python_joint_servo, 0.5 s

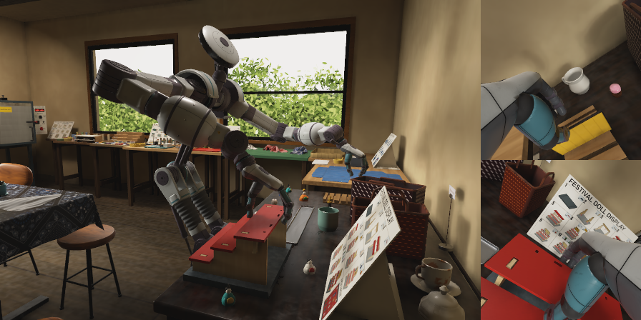R joints 76 96 -79 114 52 -33 39, 551 -589 167, 0 -8 -100, 100 0 0, 98, tips 22 -1 153, 30 117 154, 6 117 155. L joints 71 49 -54 98 37 -63 44, 819 279 168, 7 -1 -100, -100 1 -7, 24, tips 21 -36 153, 30 -80 155, 6 -81 154. Torso joints 470. Base. Camera 802 -1536 496, -34 93 -15, 94 34 1
right.servo_j([1.322, 1.683, -1.380, 1.989, 0.911, -0.569, 0.689])
right.gripper.move(0.098)
right.move_thumb(0.022, -0.001, 0.153)
right.move_index(0.030, 0.117, 0.154)
right.move_middle(0.006, 0.117, 0.155)
left.servo_j([1.246, 0.856, -0.938, 1.704, 0.646, -1.099, 0.769])
left.gripper.move(0.024)
left.move_thumb(0.021, -0.036, 0.153)
left.move_index(0.030, -0.080, 0.155)
left.move_middle(0.006, -0.081, 0.154)
torso.move(0.470)
base.move(0.000, 0.000, 0.000)

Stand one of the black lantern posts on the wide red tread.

right.servo_j([1.338, 1.726, -1.308, 2.032, 1.020, -0.633, 0.612])
left.servo_j([1.246, 0.855, -0.938, 1.704, 0.645, -1.098, 0.769])
